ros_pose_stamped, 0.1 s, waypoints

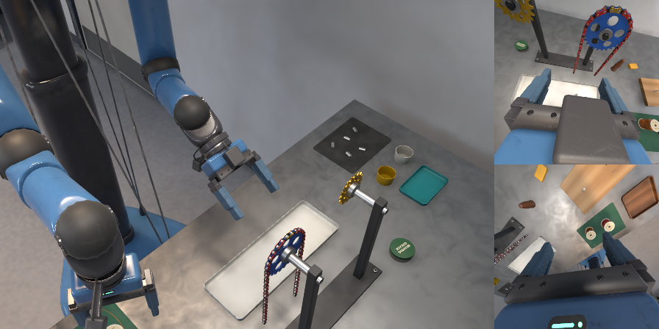R 678 -215 295, 2 0 -100, -38 -92 -1, 94. L 595 132 239, 83 9 -56, 11 -99 0, 94. Camera 1093 -289 1032, -54 43 -73, 63 78 0
right_pose: {position: {x: 0.6783, y: -0.2145, z: 0.2952}, orientation: {x: -0.981, y: 0.194, z: -0.010, w: 0.002}}
right_gripper: {position: 0.0940}
left_pose: {position: {x: 0.5955, y: 0.1321, z: 0.2394}, orientation: {x: -0.881, y: -0.050, z: -0.471, w: 0.026}}
left_gripper: {position: 0.0940}

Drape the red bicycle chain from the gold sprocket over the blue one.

finished: true
